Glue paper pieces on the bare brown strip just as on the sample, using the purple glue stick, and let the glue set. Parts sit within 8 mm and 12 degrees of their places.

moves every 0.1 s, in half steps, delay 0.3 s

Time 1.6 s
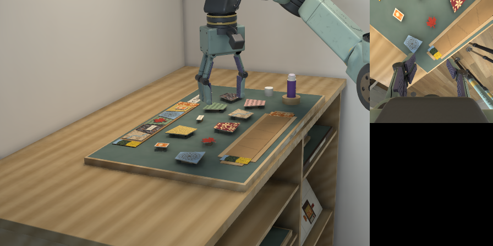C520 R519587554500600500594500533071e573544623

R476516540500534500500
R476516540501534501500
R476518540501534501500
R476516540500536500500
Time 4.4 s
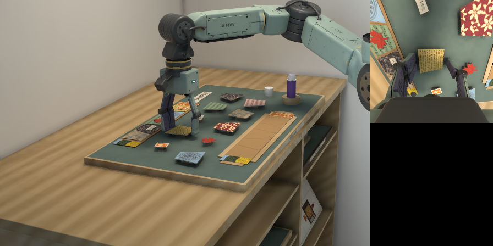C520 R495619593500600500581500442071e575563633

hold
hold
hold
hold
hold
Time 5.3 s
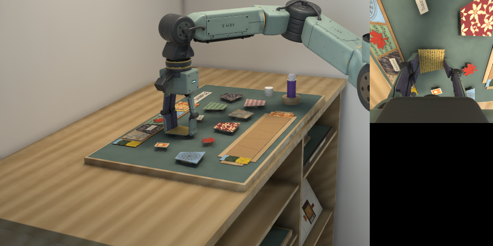C520 R495619593500600500581500442055e575563633

R528446522499498501500
R552450541500496500500
R568462552500494500500
R574476558500494500500
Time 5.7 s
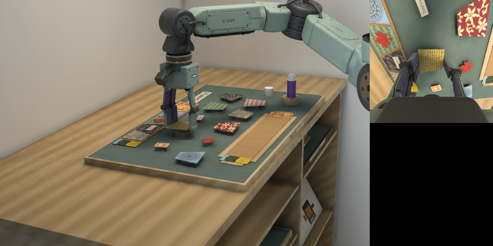C520 R495614593500600500581500442055e576561633

R579482562499496499500
R582482564500496497500
R579482562501494499500
R577484560501494499500
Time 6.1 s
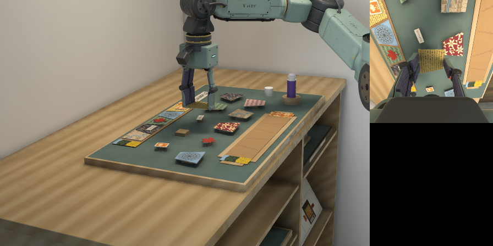C520 R509606604499600500584501445055e593558637

R579484562500494497500
R579482562499494499500e590484486
R580482563499494499500e591478479
R580482563501496499500
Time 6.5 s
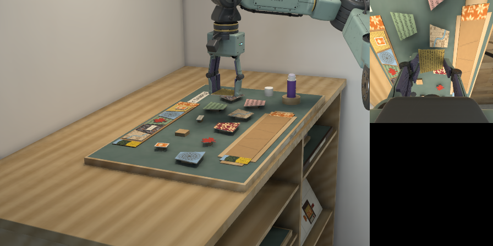C520 R527602618499600500586501448055e613560639

R577484560501496499500
R579484562501494499500e575484470
R580484563e573480466
R580486563500496500500e562500472
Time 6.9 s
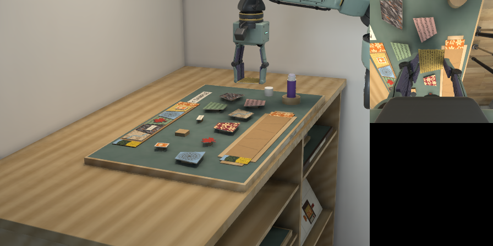C520 R545598631499600500588501452055e633558636

R578496563e557510475
R576502562e553490467
R561516546e541490472
R539530529e526506486
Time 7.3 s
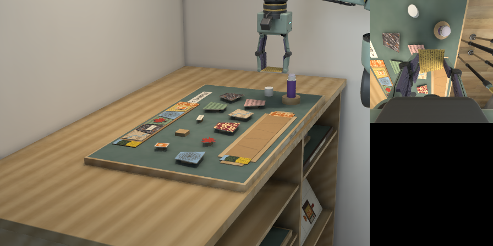C520 R562594645499600500589501455055e648557630

R516532515
R504524504
R500514500
hold
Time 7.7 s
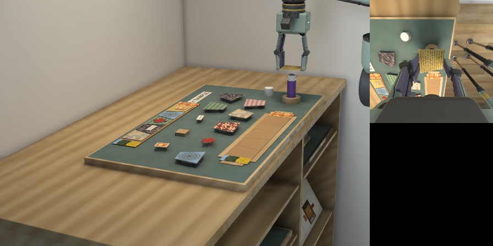C520 R575598655499600500590500456055e658558624

hold
R499498499
R498490496
R492492482
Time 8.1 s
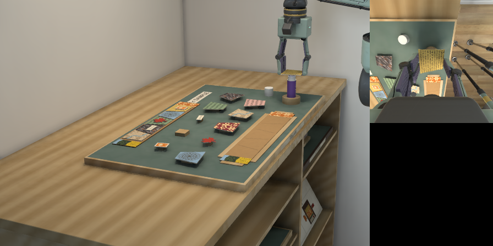C520 R576600656499600500590501456055e659559624

R484498470
R486508477
R494512492
R500508500
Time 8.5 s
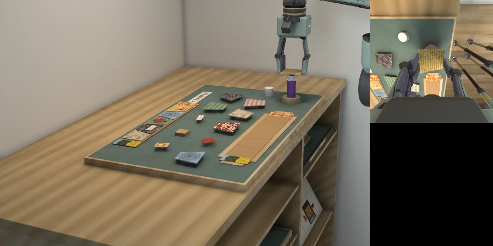C520 R575599653499600500590501456055e658558624

R500502500
R498482496
R493464486
R482470454
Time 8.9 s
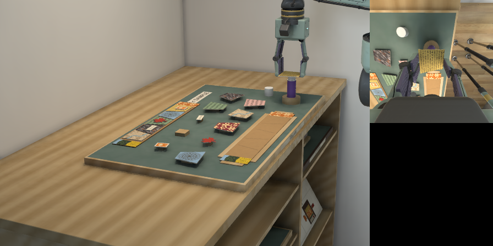C520 R573600651500600500590501456055e658558624

R468488424
R462512410
R461530412
R464544417e479492508
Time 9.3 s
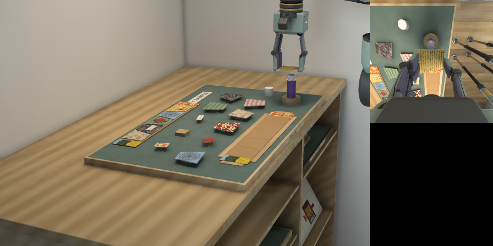C520 R570595644499600501590501456055e657555624

R467554423
R469562427
R472564435
R482556454
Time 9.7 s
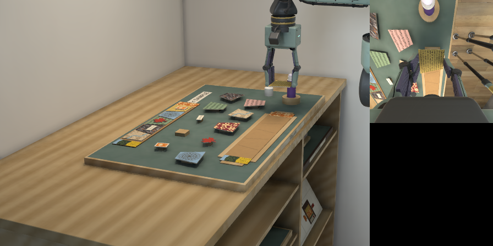C520 R562602626500600501590500456055e653552625

R488542474
R495524488
hold
R500500500
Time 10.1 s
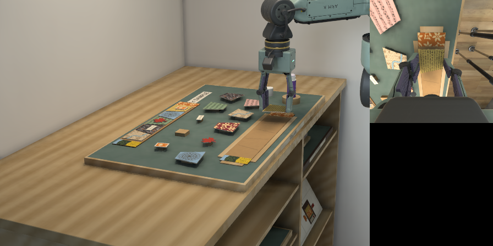C520 R557615613500600500590500456055e647554629

hold
R500502500
R500508500
R500514500
R500516500
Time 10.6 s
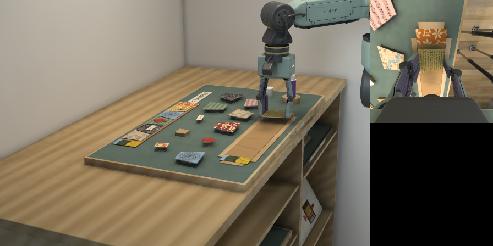C520 R557617612499600500590501456055e646555630

R500512500501500499510
hold
R500502500500500500500
hold
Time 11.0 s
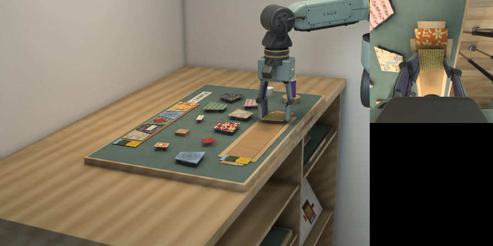C520 R557620612499600500590501456055e646556630

R500498500
R500492500
R500486500
R500490500
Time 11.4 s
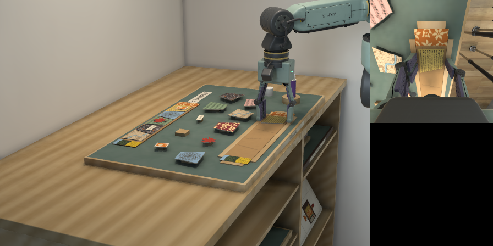C520 R557620612500600500590500456065e645556630

hold
R499500501
R500500500500500500469
R500500500
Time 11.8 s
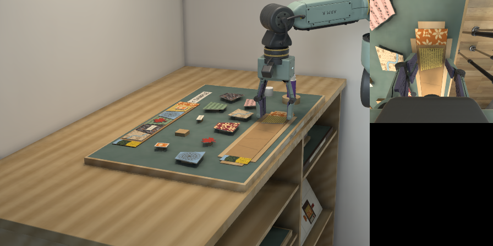C520 R557618612500600500590500456065e646555630

hold
hold
hold
hold
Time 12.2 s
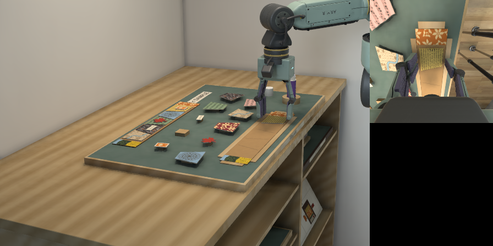C520 R557618612500600500590500456061e645555630

hold
hold
R500502500
R500506500
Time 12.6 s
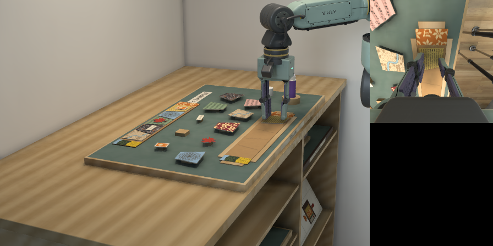C520 R557618612500600500590500456034e645555630

R500510500
R500508500
R500504500
hold
hold
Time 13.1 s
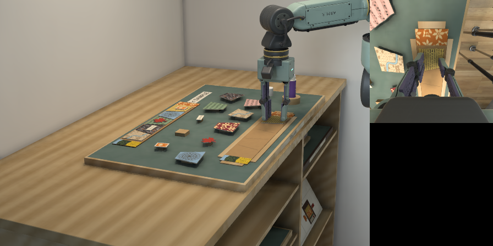C520 R557620612500600500590500456034e645555630

R499480501499500499537
R492458506
R468452525500498500500e468510518
R442460545500496500500e444520530
R426476557500494500500
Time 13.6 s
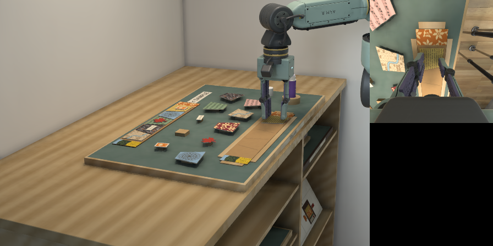C520 R556617613500600500590500456035e645555630

R422490562
R420496563501496501500
R419496562501494501500
R419498562501494501500
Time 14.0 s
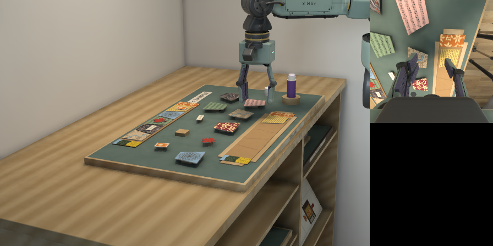C520 R543609623500600499591500458067e635557635

R426504557501496501500
R443512546
R464518529501498501500
R481514515
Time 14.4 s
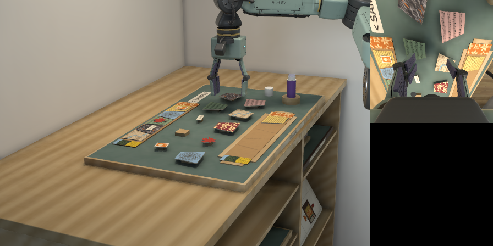C520 R526609636500600499592499462071e618558638

hold
hold
hold
R501520501
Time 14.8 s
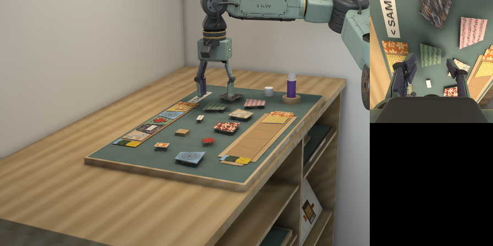C520 R519612642500600499593499463071e609560639

R501538501
R499538501500502500500
R500526500
R500516500
